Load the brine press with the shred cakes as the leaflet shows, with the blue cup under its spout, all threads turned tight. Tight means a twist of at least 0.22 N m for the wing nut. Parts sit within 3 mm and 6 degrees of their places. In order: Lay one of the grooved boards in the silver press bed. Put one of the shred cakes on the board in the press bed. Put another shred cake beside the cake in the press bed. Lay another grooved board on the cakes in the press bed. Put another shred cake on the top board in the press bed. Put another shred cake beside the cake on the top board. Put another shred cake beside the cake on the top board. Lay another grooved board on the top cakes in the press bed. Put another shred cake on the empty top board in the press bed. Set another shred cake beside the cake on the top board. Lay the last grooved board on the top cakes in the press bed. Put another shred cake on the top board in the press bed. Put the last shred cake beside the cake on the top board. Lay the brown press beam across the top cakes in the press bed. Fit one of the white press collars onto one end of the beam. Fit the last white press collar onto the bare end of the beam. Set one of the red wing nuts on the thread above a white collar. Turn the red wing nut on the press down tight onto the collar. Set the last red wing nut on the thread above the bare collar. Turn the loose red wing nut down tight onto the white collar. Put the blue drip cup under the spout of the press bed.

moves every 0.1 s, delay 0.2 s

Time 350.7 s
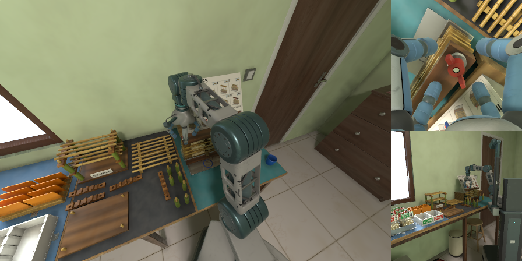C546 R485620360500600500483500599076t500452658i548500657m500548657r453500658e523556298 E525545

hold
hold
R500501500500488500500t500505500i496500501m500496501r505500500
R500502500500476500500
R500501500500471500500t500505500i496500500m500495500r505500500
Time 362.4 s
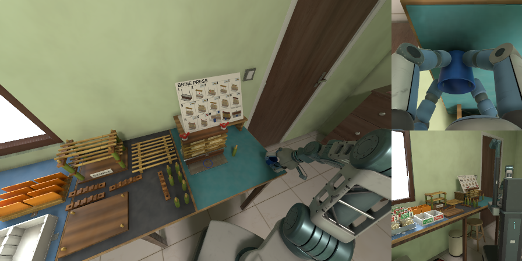C546 R613670353485591540411470535043t500476657i524500657m500538657r460500657e600558286 E525545

R476485498
R460488497499500500500
R447493496
R442497496499499500500
R441499496499499500500
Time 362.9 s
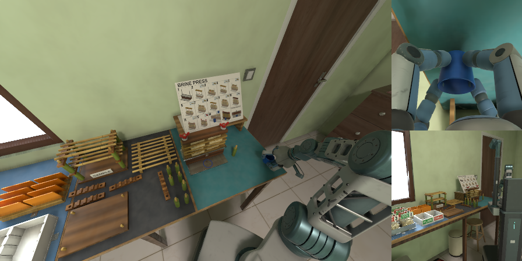C546 R601664352485591539411470535043t500476657i524500657m500538657r460500657e588554280 E525545

R441500496498500500500
R443500495e483498490
R447500495e495499491
R448500495499499500500e497500496
R443499496e493500502
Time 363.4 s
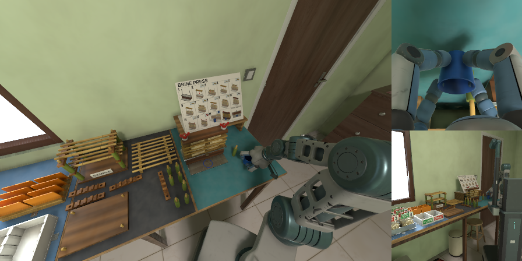C546 R570663349486592537411472535043t500476657i524500657m500538657r460500657e577552275 E525545

R439499496498500500500e490500507
R440499495e488501512
R442500495499499500500e485503514
R444500495499499500500e481504514
R454500496e481504511
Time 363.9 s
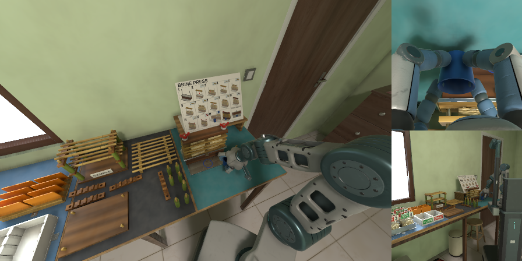C546 R539663347486593535411473536043t500476657i524500657m500538657r460500657e571553279 E525545

R468500497e485502508
R483500498e491501504
R494500499e497500502
hold
hold
